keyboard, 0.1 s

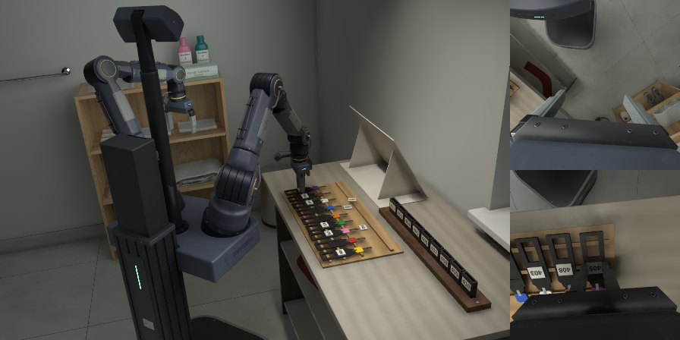R 111 922 1769, 0 100 0, -20 0 98, 27. L -348 684 1898, 0 100 0, -84 0 54, 110. Base. Camera 955, -3 43 90, 100 8 0

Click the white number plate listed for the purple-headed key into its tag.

R> r3 x27
